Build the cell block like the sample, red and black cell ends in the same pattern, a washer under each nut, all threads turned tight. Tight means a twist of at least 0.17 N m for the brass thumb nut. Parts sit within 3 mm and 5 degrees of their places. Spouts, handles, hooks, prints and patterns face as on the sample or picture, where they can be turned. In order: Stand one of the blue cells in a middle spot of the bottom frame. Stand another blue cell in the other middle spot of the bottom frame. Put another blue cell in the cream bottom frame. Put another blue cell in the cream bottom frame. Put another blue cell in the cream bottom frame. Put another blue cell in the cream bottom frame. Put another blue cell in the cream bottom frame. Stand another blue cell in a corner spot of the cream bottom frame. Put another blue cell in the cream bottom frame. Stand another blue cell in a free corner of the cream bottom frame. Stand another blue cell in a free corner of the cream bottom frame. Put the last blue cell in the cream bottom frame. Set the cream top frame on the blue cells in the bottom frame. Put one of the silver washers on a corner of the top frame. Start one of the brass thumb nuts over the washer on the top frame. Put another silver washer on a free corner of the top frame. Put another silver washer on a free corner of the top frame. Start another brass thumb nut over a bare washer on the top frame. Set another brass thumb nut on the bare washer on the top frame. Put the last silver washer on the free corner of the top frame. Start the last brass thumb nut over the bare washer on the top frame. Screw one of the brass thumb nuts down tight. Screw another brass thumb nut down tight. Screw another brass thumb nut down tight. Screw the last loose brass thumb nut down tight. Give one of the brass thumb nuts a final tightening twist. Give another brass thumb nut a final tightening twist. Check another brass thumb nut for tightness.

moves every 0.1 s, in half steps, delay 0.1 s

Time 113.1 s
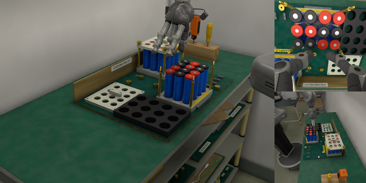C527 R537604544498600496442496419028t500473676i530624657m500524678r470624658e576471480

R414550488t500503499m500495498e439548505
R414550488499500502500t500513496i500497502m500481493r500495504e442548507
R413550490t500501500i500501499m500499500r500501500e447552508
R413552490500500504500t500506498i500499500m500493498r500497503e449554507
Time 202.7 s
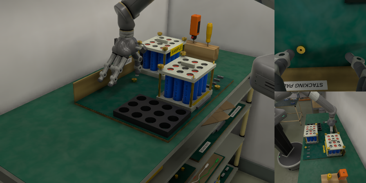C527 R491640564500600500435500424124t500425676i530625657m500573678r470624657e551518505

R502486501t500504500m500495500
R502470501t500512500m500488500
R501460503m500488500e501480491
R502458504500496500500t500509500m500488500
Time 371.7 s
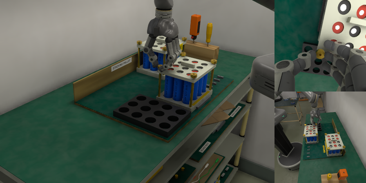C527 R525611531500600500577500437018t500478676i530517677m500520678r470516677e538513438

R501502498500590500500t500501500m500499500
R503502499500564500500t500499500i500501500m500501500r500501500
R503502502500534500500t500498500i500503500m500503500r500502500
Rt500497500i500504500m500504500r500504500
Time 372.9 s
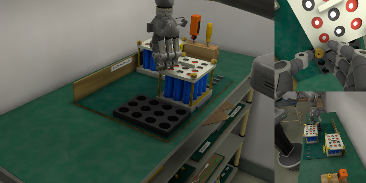C527 R526608530500600500553500415032t500472676i530525678m500526679r470525678e538517435

R514482488500424500500
R516486489500416500500
R519490488500416500500m500500499
R519492488500416500500e529444506
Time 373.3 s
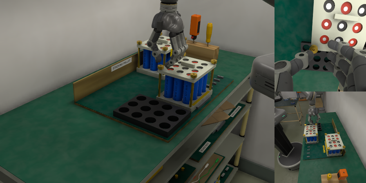C527 R530605528500600500592500461032t500472676i530525678m500526678r470525678e544503436

R517494487500416500500
R517496487500414500500
R519496488500416500500
R519496488500416500500
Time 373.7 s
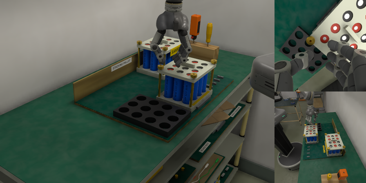C527 R533604525500600500597500525031t500472676i530525678m500526678r470525678e552490439

R517496487500414500500
R517498487500416500500
R519498488500416500500e539458521
R519498488501416498500
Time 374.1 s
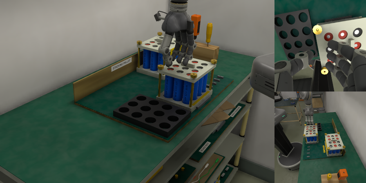C527 R537604522500600500562500579032t500472676i530525678m500526678r470525678e561479444

R517500487501416498500
R517500487500416500500
R519500488500416500500
R519500488500414500500
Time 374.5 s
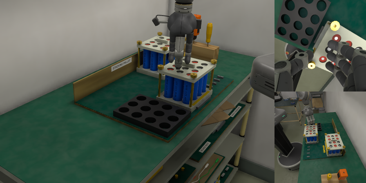C527 R541604519500600500502500600032t500472676i530525678m500526678r470525678e571470450

R517500487500414500500
R519502488500416500500e535478523
R519502488498416499500
R517504487498416499500
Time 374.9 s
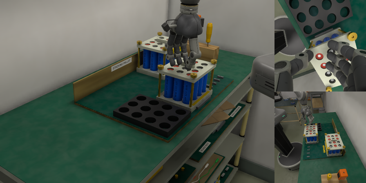C527 R545604517500600500447500585032t500472676i530525678m500526678r470525678e578466454

R518504490500416500500
R519506488500416500500
R517506487500416500500
R517510487500416500500
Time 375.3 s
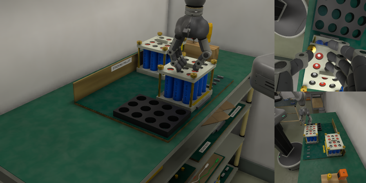C527 R549605514500600500404500528032t500472676i530525678m500526678r470525678e587461461

R516514489500418500500e513496513
R518516490500424500500
R512520491500442500500
R508524495500464500500
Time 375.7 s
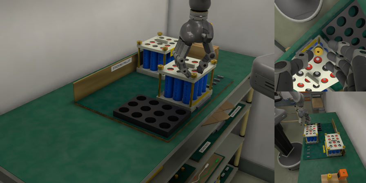C527 R552609511500600500404500473032t500472676i530525678m500526678r470525678e589461465

R504518498500482500500
hold
hold
hold
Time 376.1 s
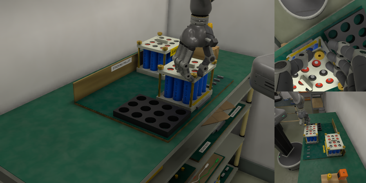C527 R553611511500600500406500465032t500472676i530525678m500526678r470525678e588461466

Rt500502500i500499500m500499500r500498500
Rt500505500i500496500m500496500r500495500
Rt500505500
Rt500505500i500496500m500496500r500495500
Rt500500499i500496500m500496500
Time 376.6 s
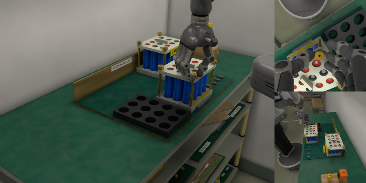C527 R553611511500600500406500465024t500475676i530522678m500523678r470521678e588461466

Rt500500499m500496500
Rt500503499i500501500m500501500
Rt500509498i500499499m500499499r500498499
Rt500514496i500497498m500497498r500495498
R500500500t500515495i500495498m500495498r500494498
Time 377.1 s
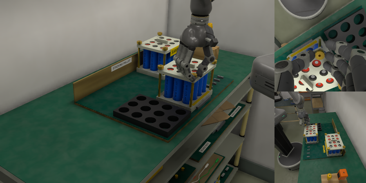C527 R553611511500600500406500465021t500477676i530519677m500521677r470518677e588461466

hold
Ri500497500m500493499
Rm500493498
hold
R496500500500504500500t500511496
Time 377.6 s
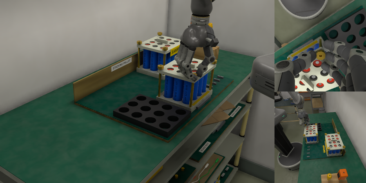C527 R553611511500600500406500466020t500479675i530515676m500522678r470513676e588461466

R496500500500522500500
R496500500500544500500t500510496
R496500500500572500500t500510497
R496500500500596500500i500501500m500494499e475508471
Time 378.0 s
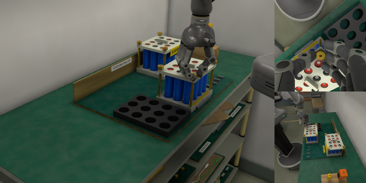C527 R553611511500600500402500482019t500479675i530515676m500521677r470513676e587461465

R495500501500608500500
R496500502500612500500
R498500503500612500500t500509496r500501500
R498500503500612500500t500509497m500495498e467518462
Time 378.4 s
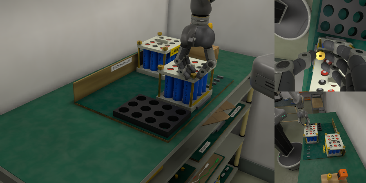C527 R553611511500600500423500564020t500478676i530516676m500521678r470513676e581464458

R498500503501612498500t500508497
R498500503501612498500
R500500504500612500500t500509497m500494498
R501500503502612501500t500510496i500499500m500493498r500499500e459532452
